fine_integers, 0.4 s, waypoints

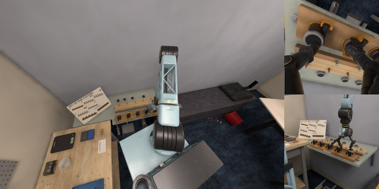R 468 -231 969, 19 3 -98, -10 99 1, 59, tips 0 -42 176, 30 125 156, 0 41 178, -30 122 159. Base. Camera 6 169 2048, 54 -28 -79, -47 -89 0
46791,-23125,96911,-1475,29467,281,5895,0,-4173,17573,3034,12535,15631,0,4052,17821,-3034,12188,15947,0,0,0

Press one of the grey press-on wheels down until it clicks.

46753,-22940,95198,-1475,29471,292,5912,0,-4294,17578,3034,12495,15711,0,4033,17825,-3034,12309,15802,-5,0,2
